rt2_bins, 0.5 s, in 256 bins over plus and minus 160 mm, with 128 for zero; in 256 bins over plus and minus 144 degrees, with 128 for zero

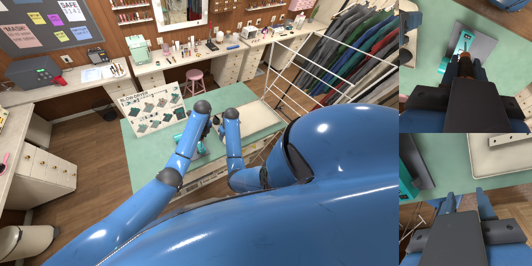R 441 -370 122, 0 0 -100, 0 -100 0, 42. L 457 -212 220, 0 0 -100, -22 98 0, 30. Base. Camera 94 -30 860, 50 -23 -83, -42 -91 0

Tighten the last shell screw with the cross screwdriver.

0 128 128 128 128 128 128 140 129 129 128 128 128 90 254 128 128 128
